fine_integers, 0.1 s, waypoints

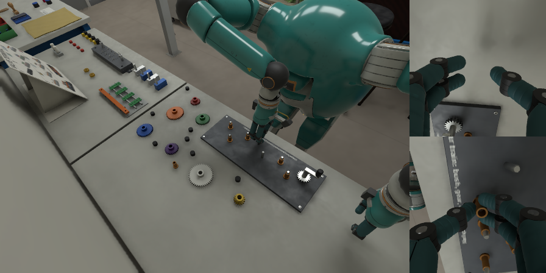R 372 69 53, 7 2 -100, 99 11 7, 1, tips 0 -10 146, 12 9 147, -12 8 147. L 401 413 72, -6 0 -100, 99 11 -6, 27, tips 0 23 146, 12 -21 147, -12 -22 147. Base. Camera 747 326 639, -32 -52 -79, -77 62 -10
37168,6941,5272,20593,23125,929,112,0,-954,14572,1152,889,14689,-1151,847,14659,40096,41330,7157,-20651,-23112,626,2748,0,2292,14554,1152,-2138,14657,-1152,-2193,14658,0,0,0

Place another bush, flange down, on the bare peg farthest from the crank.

37161,6923,3600,20588,23127,943,0,0,-543,14420,1151,664,14528,-1151,564,14544,40156,41284,7163,-20623,-23086,629,2745,0,2303,14552,1151,-2205,14652,-1151,-2264,14655,-4,-23,1
